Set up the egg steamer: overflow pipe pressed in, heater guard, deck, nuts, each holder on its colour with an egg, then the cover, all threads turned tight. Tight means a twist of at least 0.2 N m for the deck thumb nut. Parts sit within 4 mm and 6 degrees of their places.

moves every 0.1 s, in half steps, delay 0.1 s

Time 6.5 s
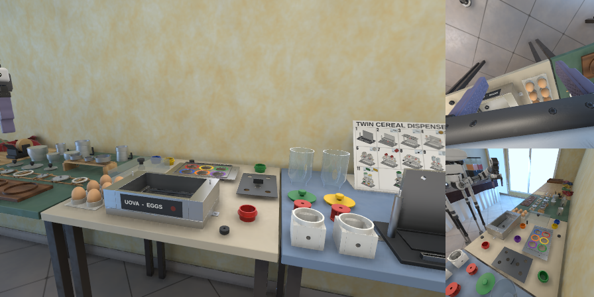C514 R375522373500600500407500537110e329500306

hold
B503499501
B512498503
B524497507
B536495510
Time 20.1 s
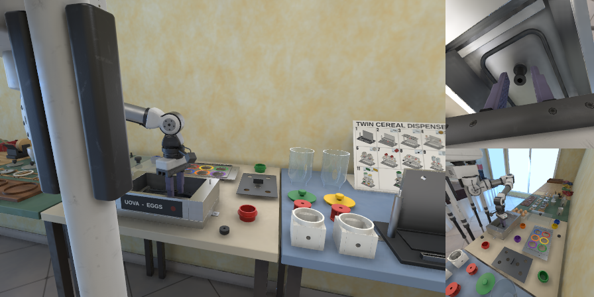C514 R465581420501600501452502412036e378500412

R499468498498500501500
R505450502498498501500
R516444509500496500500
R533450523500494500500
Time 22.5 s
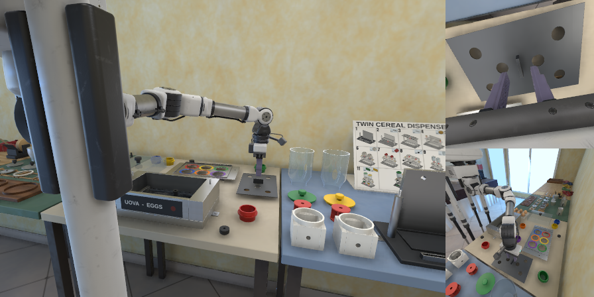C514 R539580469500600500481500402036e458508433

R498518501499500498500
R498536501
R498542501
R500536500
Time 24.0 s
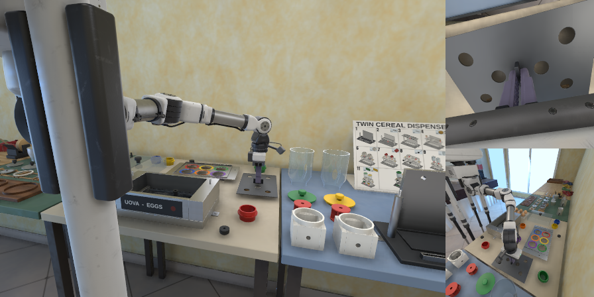C514 R539588469500600500481500402006e458513433

hold
R500496500
R498478501500496500500
R495456498500490500500
R480434488500480500500
R460420476500470500500
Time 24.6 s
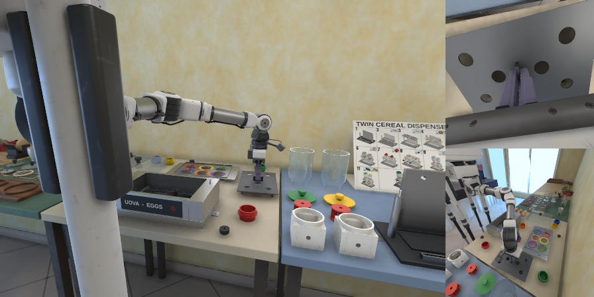C514 R538582468500600500487500401006e455508434

R439424467500464500500
R426436460498460501500
R419448455498458501500
R415456452500460500500
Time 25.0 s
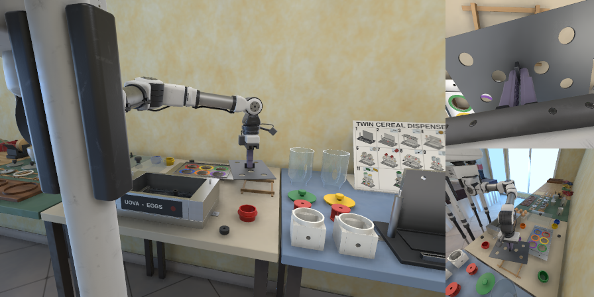C514 R525567461500600500515500401006e436497434

R412464450500460500500
R412470450498460501500
R411474448498460501500
R409478449498460501500e406478469
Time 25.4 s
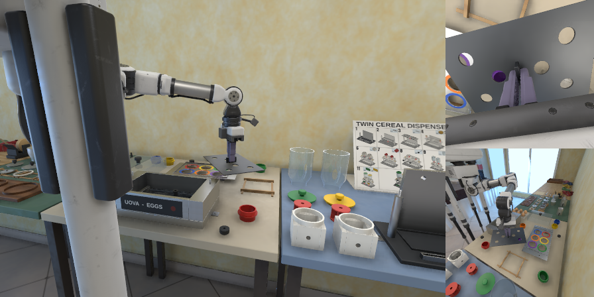C514 R506560450500600501544501410006e416488430

R406482448498460501500e407478461
R406488448498458501500
R408492447500458500500
R408496447500458500500
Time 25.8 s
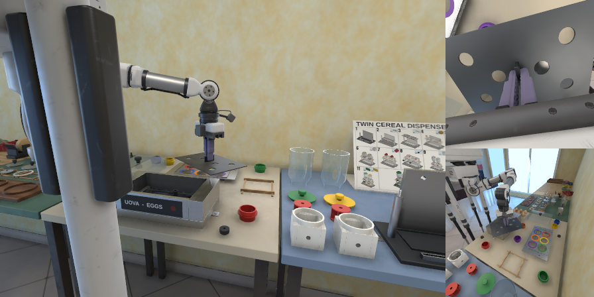C514 R486557439500600501569500428006e396483420

R408504447498458501500e411504443
R409512449498456501500e408528443
R414522453500454500500e417524438
R425532458500456500500
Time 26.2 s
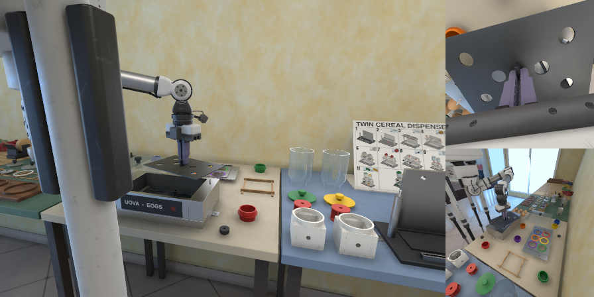C514 R466558427500600501589500454006e377486407

R450536470500466500500
R475534484498476501500
R490522494498488501500
R497506499500496500500
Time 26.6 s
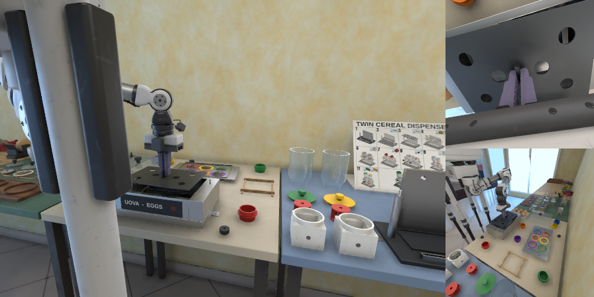C514 R457566422500600500597500477006e371488401

R500498500
hold
R501500502
R500512500
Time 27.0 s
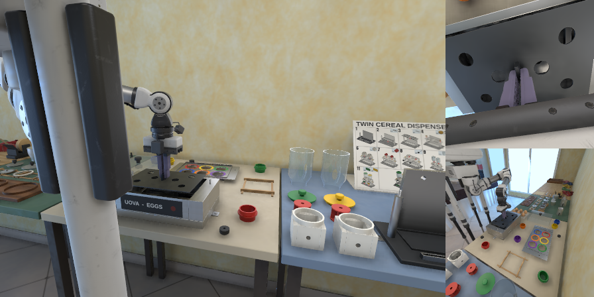C514 R457567422500600501597500477006e371488401

R500526500
R500534500
R500536500
R499538498
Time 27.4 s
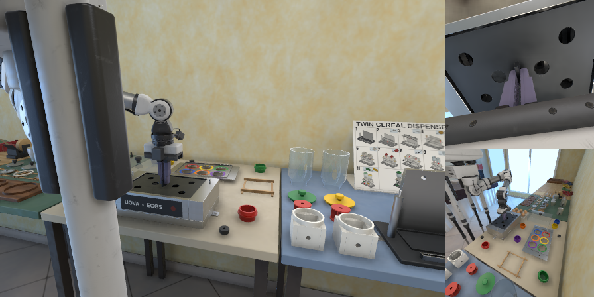C514 R457574422500600500597500477006e372491403

R500536500
R500532500
R500526500
R500514500
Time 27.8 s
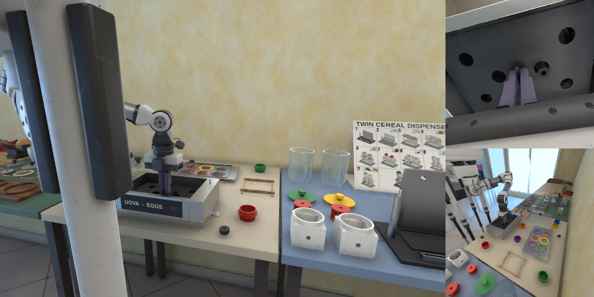C514 R457581422500600501597500477006e372495405

hold
hold
R499498498500500500521
hold
hold
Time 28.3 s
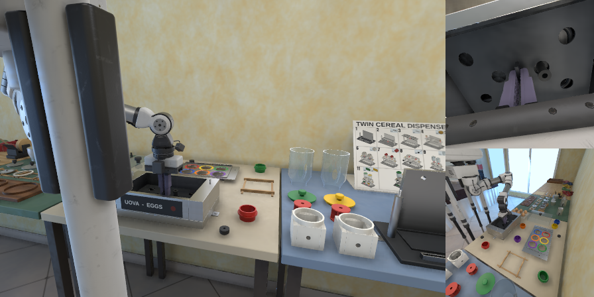C514 R456582422500600501597500477008e372496405

hold
hold
hold
R500498500
R500480500
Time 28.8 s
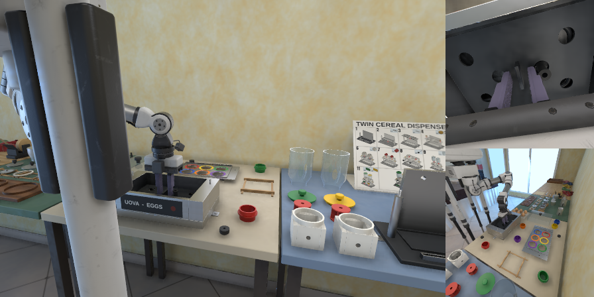C514 R457581422500600501597500477027e372495405

R501460502500502500500
R501448506500508500500
R504446516500518500500
R512456544500532500500
